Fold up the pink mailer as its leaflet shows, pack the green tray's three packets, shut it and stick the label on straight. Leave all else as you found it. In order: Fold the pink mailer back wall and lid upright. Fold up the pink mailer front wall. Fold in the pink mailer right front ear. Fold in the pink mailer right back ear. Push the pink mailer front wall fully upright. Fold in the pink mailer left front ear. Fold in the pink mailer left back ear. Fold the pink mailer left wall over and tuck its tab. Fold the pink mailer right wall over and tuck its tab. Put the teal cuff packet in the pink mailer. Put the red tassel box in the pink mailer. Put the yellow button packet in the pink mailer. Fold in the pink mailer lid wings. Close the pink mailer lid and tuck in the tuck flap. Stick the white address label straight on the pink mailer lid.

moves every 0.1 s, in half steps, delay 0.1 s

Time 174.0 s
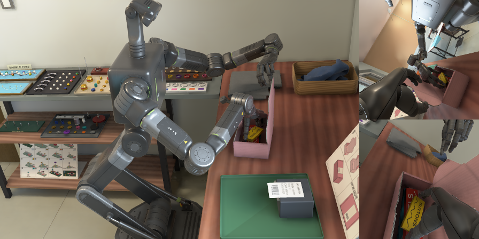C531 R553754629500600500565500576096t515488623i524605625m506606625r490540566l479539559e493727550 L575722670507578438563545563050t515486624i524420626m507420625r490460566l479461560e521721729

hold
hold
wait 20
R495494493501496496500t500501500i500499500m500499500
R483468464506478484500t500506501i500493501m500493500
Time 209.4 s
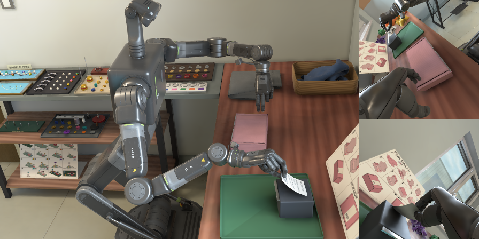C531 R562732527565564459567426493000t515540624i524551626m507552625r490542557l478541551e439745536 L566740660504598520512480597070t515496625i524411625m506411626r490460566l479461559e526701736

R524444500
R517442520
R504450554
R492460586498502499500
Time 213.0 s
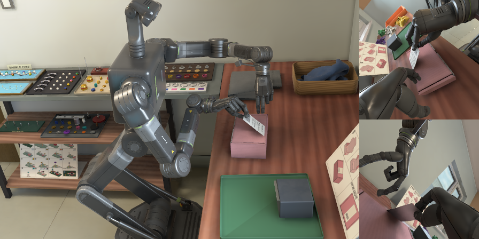C531 R544734625569553451555417489000t515539624i525550626m506552624r490543556l478542551e468758584 L565740655504598520512480597070t515496625i524411625m506411626r490460566l479461559e528701733

R476536503496500483500 L492500467
R479538503496500483500 L492500467
R482536503497500485500 L492500467
R489522501 L494500476
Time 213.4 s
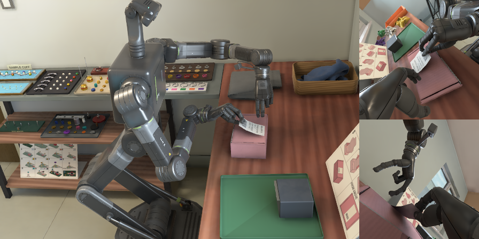C531 R540742626575543450545411491000t515539624i525550626m506552624r490543556l478542551e464760580 L563741649504598520512480597070t515496625i524411625m506411626r490460566l479461559e529701728

R494506500 L496498489
R497498500500500500500
hold
R498498499
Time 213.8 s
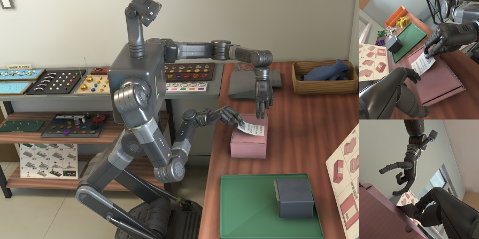C531 R539744626576541450543410492000t515539624i525550626m506552624r490543556l478542551e463760580 L563741647504598520512480597070t515496625i524411625m506411626r490460566l479461559e530701726

hold
hold
R500498497 L500498497
hold
R500498497
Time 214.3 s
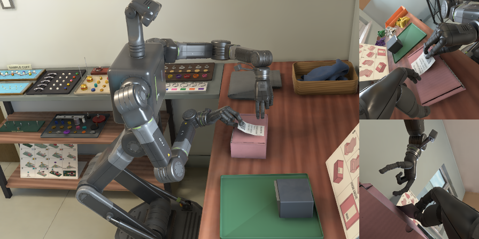C531 R539744626576541450543410492000t515539624i525550626m506552624r490543556l478542551e463760580 L563741647504598520512480597070t515496625i524411625m506411626r490460566l479461559e530701726

hold
hold
hold
L491500471
L484504442
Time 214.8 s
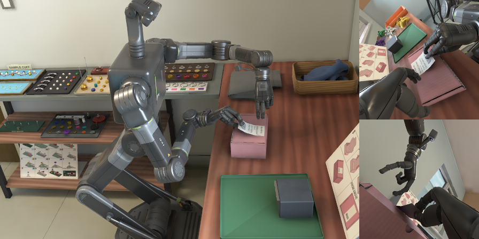C531 R539744626576541450543410492000t515539624i525550626m506552624r490543556l478542551e463760580 L563741647504598520512480597070t515496625i524411625m506411626r490460566l479461559e530701726

L481506423
L483506428
L489514454
L494524482
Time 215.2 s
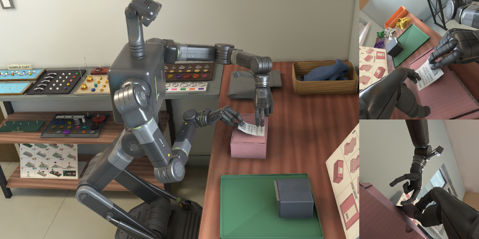C531 R539744626576541450543410492000t515539624i525550626m506552624r490543556l478542551e463760580 L560743633504598520512480597070t515496625i524411625m506411626r490460566l479461559e533702716

L498532499
L499530502
L499520502m500499500
Rt502509498
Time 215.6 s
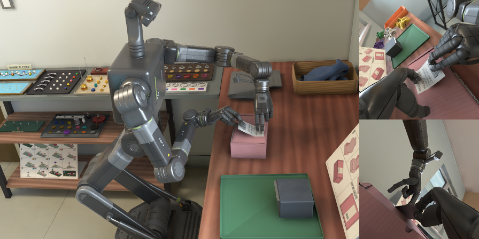C531 R539744626576541450543410492000t515539624i525550626m506551624r490543556l478542551e463760580 L560747631505598518512481597068t515496625i524412625m506413625r490460566l479461559e532704715

Rt502510497 Lm500497501
Rt502511496i498495498m500496498 Lm500496501
Rt502507498i498496499m500497499 Li499497501
Rt501503499i499498499m500498499 Lm500495501
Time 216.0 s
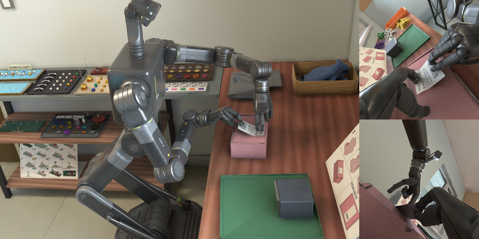C531 R539744626576541450543410492000t515540624i525551626m506552624r490543556l478542551e463760580 L560747631504598517512482598068t515496625i524413625m506413625r490460566l479461559e532705715

Rt500499500i500499500m499500500 Li499496501m500494501
Rt500499500i500501500m500501500 L500518503i500496500
Rt500499500i500502501m500502500 Li500495499
Rt500498500i500503501m500503500 Lm501495500
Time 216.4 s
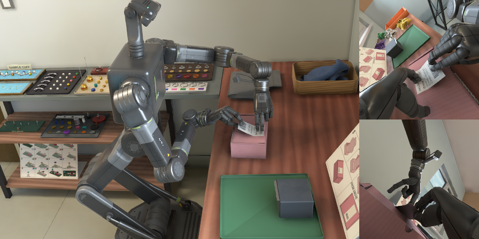C531 R539744626576541450542410492000t515538625i525551626m506552625r490543556l478542551e463760580 L560747631504598517512482598069t515496625i524412626m506412625r490460566l479461559e532705715

Rt500498500i500503500m500503500
Rt500491500i500511500m500509501r500500503l500499503 Li499495500m501494501
Rt500489499i500512500m500509500r500499504 Li499495500
Rt500489499m500507500r500498507l501498506
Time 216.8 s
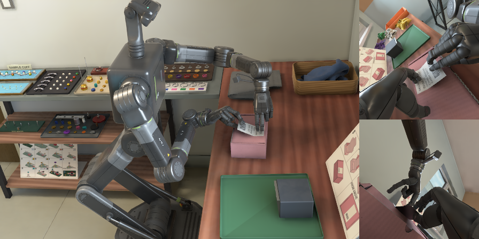C531 R539743626576541450542410492012t515531625i524558627m506559625r490542558l478541552e463760580 L560747631504598517512482598069t515496625i524412625m506411625r490460566l479461559e532705715

Ri499504499l500499504 Li499494500
Rt499497499r500501503l500500502
Rr500500502l500500502 Lm500494501
Rt499501500r500500502l501499503
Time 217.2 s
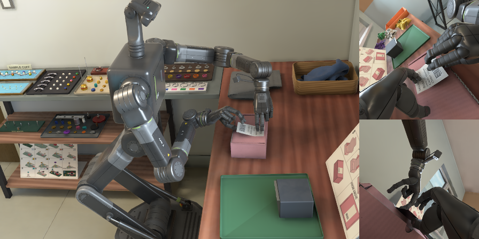C531 R539744626576540450542410492026t516523624i523565626m506564625r490541563l478540557e463760580 L560747631504598517512482598069t515496625i524412626m506411625r490460566l479461559e532705715

Rt499502500m500501500
Rt499503500r500499501l501500501
R500500497t499503500r500499501 Li499494499
Rt499503500 Lm501494501
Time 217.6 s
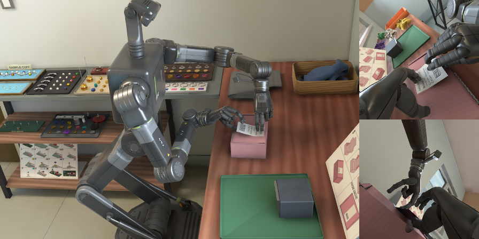C531 R539743626576540450542410492025t515525624i523565626m506564625r490540566l479539559e463760580 L560747632504598517512482598070t515496625i524411626m506411625r490460566l479461559e532705715

Rt499502501
Rt499502501 Li499494500
hold
R503502497
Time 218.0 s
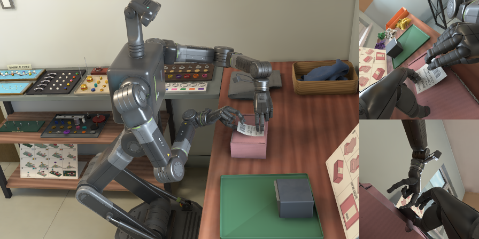C531 R539744626576541450542410492022t515528625i523565626m506565625r490540566l479539559e463760580 L560747632505598517512482598070t515496625i523410625m506411625r490460566l479461559e532705715

hold
hold
Li500496500m500494502
hold
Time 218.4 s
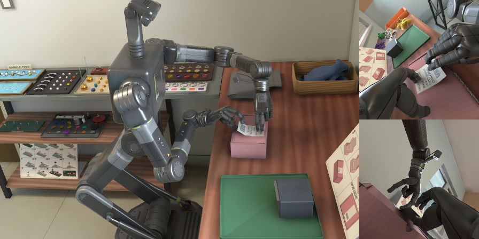C531 R539744626576541450542410492021t515528625i523565626m506565625r490540566l479539559e463760580 L560747632505598517512483598071t515496625i523410625m506411625r490460566l479461559e532705715

Rt499499499
R497498497 Li500496499
R493500499 Lm500493501
R490500499t499499500
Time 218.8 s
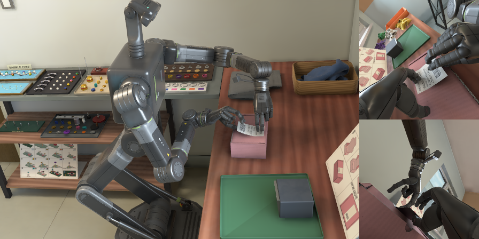C531 R538744626576541450542410492022t515527624i523565626m506565625r490540566l479539559e462760580 L560747631505598517512483598070t515496625i523410625m506411625r490460566l479461559e532705715

R492500501t500501500
R496500499t501502500 Lm500492501
Li500498500
hold
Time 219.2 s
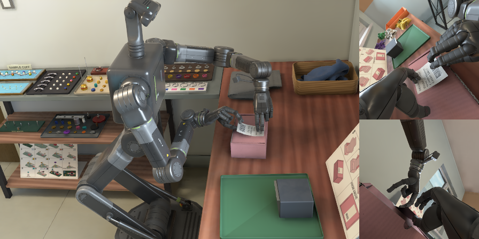C531 R537744627576541450542410492021t515529624i523565626m506565625r490540566l479539559e461760580 L560747631505598517512482598071t515496625i523409625m506411625r490460566l479461559e532705715

Lm500492501
Li501499500
R498500499 Lm500491501
R494500500 Li501500501
R492500501
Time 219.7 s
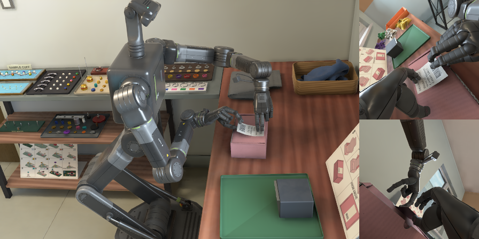C531 R536744627576541450542410492020t515529624i523565626m506565625r490540566l479539559e461760580 L560747631505598517512482598071t515496625i524409625m507411625r490460566l479461559e532705715

R489500501
R492500501 Li500501500
R496500499 L499518502507502501500
Lm499491501
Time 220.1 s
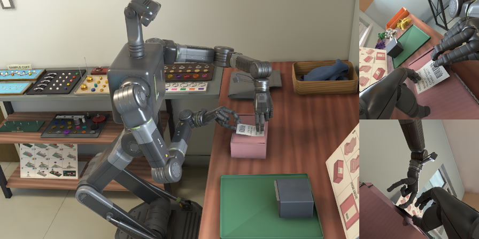C531 R534744627576541450542410492020t515529624i523565626m506565625r490540566l479539559e460761580 L560747631505598517512483598071t515496625i524409626m507411625r490460566l479461559e532705715

hold
Li501502500
R498500499
R486500501 L499516502
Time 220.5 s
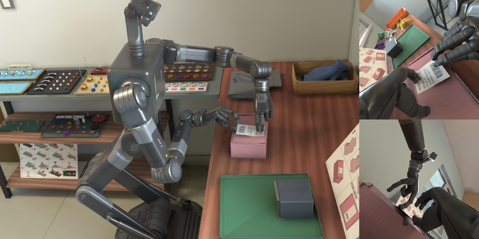C531 R534744627576541450542410492020t515529624i523565626m506565625r490540566l479539559e460761580 L560747631505598517513482598071t515496625i524410625m506411625r490460566l479461559e532705715

R469500505e490502502 L499514502m500491501
R459500507 L499512502i500502500
R461500506 L497510503
R473498503 L489508504
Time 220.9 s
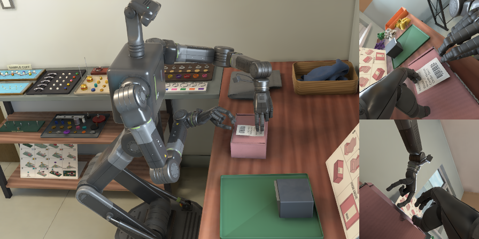C531 R528744629576541450542410492020t515529624i523565626m506565625r490540566l479539559e458761580 L560747631505598518513482598070t515496625i524411625m506410625r490460566l479461559e532705715

R487498502 L478508505i500499500
R493498502 L468508507e498498514
R492498501 L465510510m502494501
R492498501 L465510510m502496501
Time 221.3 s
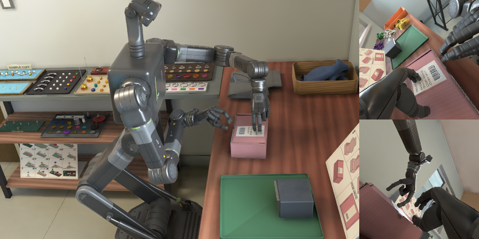C531 R525744629576541450543410492020t515529624i523565626m506565625r490540566l479539559e456762581 L556746632505598518512481598072t515496625i524411625m505406625r490460566l479461559e532705717

R492498501 L464510508m503498501
R492498501 L464510508m503499501
R492498501e484502507 L465510510m503500501
R492498501e475504508 L465510510m503501501
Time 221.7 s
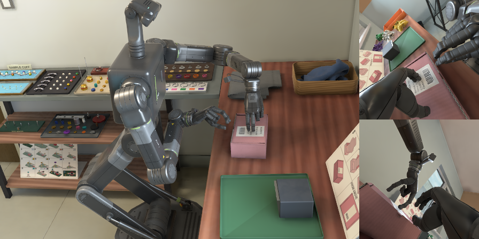C531 R523744629576541450543410492020t515529624i523565626m506565625r490540566l479539559e455763581 L550747634505598518512482598073t515496625i524411625m506406625r490460566l479461559e531705720

R489498501e474506509 L465510510m502502501
R485500503 L465510510m502502501
R485500503 L465510510m502502501
R485500503 L465510510
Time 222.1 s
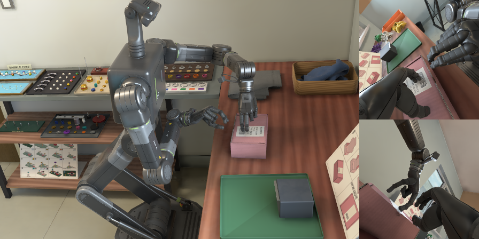C531 R521744630576541450543410492020t515529624i523565626m506565625r490540566l479539559e450764582 L544747635505598518512481598071t515496625i524411625m507409626r490460566l479461559e530706723

R486502501 L468510509m501500501
L478508507
R496500499 L489504504
L496490502
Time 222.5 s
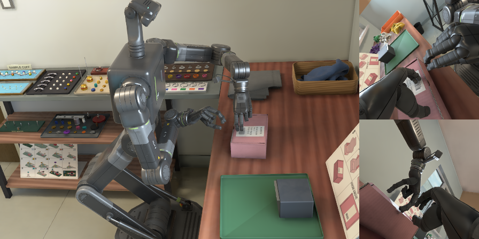C531 R519744631576541450542410492020t515529624i523565626m506565625r490540566l479539559e449764583 L539747636505598518512481597070t515496625i524411625m507412626r490460566l479461559e529706725

L506476500m501498500
L532474493
L560482486m499500499
L575492483
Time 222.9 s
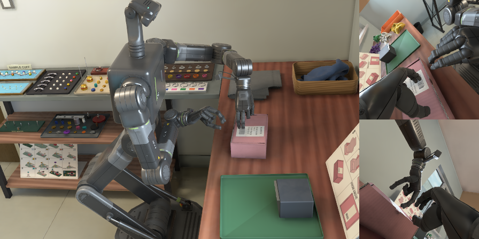C531 R518744631576541450542410492020t515529624i523565626m506565625r490540566l479539559e449764583 L543744636505598520513480597071t515496625i524411625m508410626r490460566l479461559e530704724

L574496482
L560506486
L543512490
L522522495
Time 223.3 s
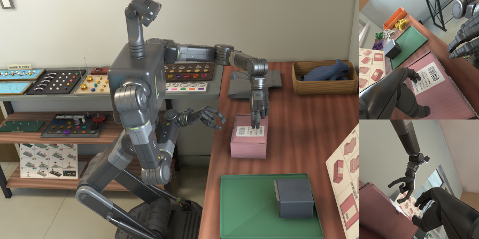C531 R519744630576541450543410492020t515529624i523565626m506565625r490540566l479539559e449764583 L557744632504598520513480597070t515496625i524411625m507410625r490460566l479461559e532703717

L508524497
L500516497e499500502
Le500496503
L499508502
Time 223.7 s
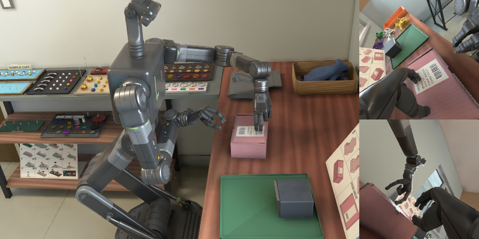C531 R518744631576541450542410492020t515529624i523565626m506565625r490540566l479539559e449764583 L559747632505598519513481597069t515496625i524412625m507412625r490460566l479461559e532704715

Lm499498501
Lm499497501
hold
Li500498501
R500498500 Lm500496501
Li500497500
hold
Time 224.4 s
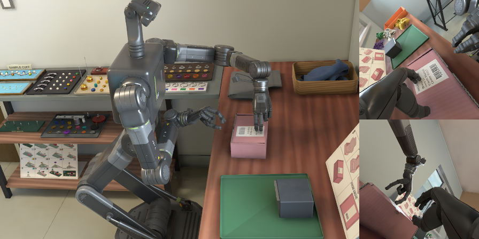C531 R518744631576541450542410492020t515529624i523565626m506565625r490540566l479539559e449764583 L559747632505598518513481597069t515496625i524412626m506412625r490460566l479461559e532704716

Lm500496500
hold
Li500497500
R501500498t500494500i500506499m500506500 L500498503
Rt500488500i500512499m500512500 L499480504
Rt500483501i500516500m500516501 L500460516
Rt500482500i500517500m500517500 L501444535i500501500m500501500
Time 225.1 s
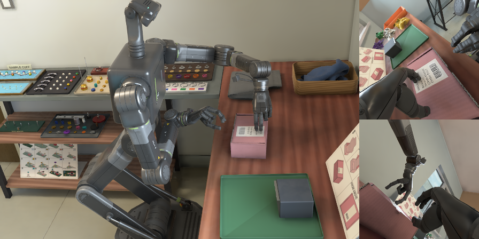C531 R519744631576541450543410492032t515524624i523570625m506570625r490540566l479539559e449764583 L559746632504598519513480597072t515496625i524409626m506408625r490460566l479461559e532703716

Rt500486500i500513500m500513500 L502450559m500502500
L504460578i500502500m500503500
L507468590
L507470593m500501500
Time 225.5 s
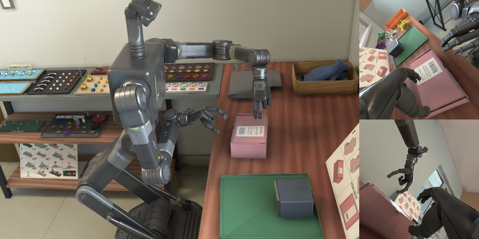C531 R519744631576541450543410492068t515505624i523588625m506588625r490540566l479539559e449764583 L560736643505598520513480597071t515496625i524410626m506410625r490460566l479461559e531699724

L507472593
L507472593e470482566
L504478572
L503486537
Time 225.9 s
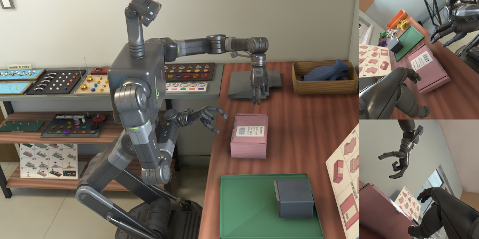C531 R519744631576541450543410492069t515504624i523589625m506589625r490540566l479539559e449764583 L562731662505598519513480597070t515496625i524411626m506411625r490460566l479461559e526697739

hold
hold
L500498497
hold
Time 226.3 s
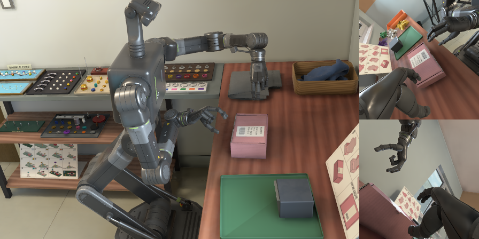C531 R519744631576541450543410492069t515504624i523589625m506589625r490540566l479539559e449764583 L562729667504598520513480597070t515496625i524411626m506411625r490460566l479461559e524695742

hold
hold
hold
hold
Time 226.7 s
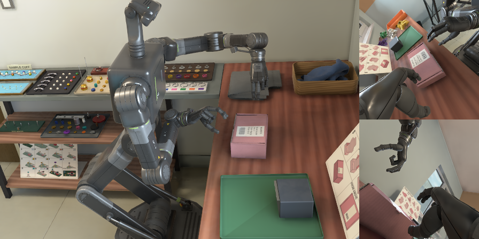C531 R519744631576541450543410492069t515504624i523589625m506589625r490540566l479539559e449764583 L562729668504598520513480597070t515496625i524411626m506411625r490460566l479461559e524695742

hold
hold
hold
hold
